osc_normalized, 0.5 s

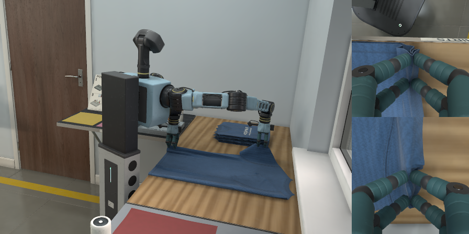R 506 -492 101, 1 0 -100, 90 44 0, 0, tips 18 -8 129, 19 6 128, -19 8 129, -19 -7 129. L 224 -76 44, -4 -2 -100, 90 43 -4, 0, tips 18 10 129, 19 -6 128, -19 -8 129, -19 8 129. Base. Camera -1143 -1256 779, 73 62 -30, 66 -75 5

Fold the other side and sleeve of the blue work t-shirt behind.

[-0.237, -0.115, 0.227, 0.003, -0.014, 0.000, 1.00, 0.000, 0.000, 0.000, 0.000, 0.000, 0.000, 0.000, 0.000, 0.000, 0.000, 0.000, 0.000, -0.082, -0.042, 0.084, -0.017, 0.050, 0.006, 1.00, 0.000, 0.000, 0.000, 0.000, 0.000, 0.000, 0.000, 0.000, 0.000, 0.000, 0.000, 0.000, 0.000, 0.000, 0.000]
